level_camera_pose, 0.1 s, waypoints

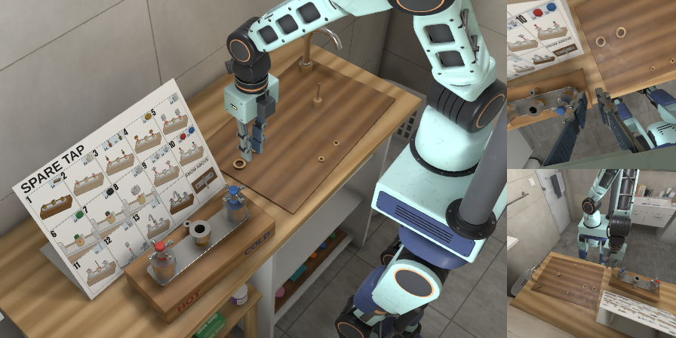R -10 920 836, 0 100 -1, 71 1 70, 21. Base. Camera 1126, -1 76 65, 100 1 0
R497730459500600499571501570021 B500500500

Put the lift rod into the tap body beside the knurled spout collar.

R507732477500600500571500571021 B500501500
